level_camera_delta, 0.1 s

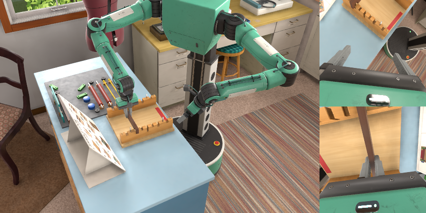R -169 1171 1300, 1 100 0, -90 1 -43, 11. L 130 1030 1153, -43 85 31, 57 -1 82, 110. Base. Camera 1267, 0 65 76, 100 0 0

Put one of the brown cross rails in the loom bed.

R500512501500500501489 L500500500500500500500
